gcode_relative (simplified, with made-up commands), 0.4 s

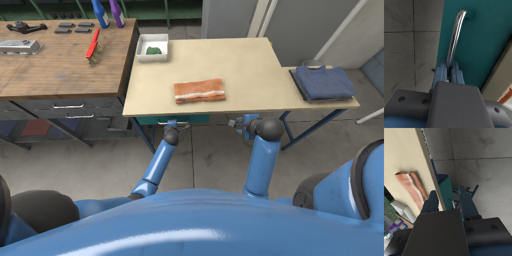R 423 -245 915, 55 6 -83, -83 2 -55, 42. L 579 78 709, 79 0 -62, 62 -1 79, 11. Base. Camera 94 -4 1511, 48 -3 -88, -6 -100 0

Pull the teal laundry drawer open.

T2 G91 G1 X-12.0 Y0.0 Z0.1 A0.1 B0.8 C-0.4 S0.4
M100 (base) 0.5 0.0 0.0
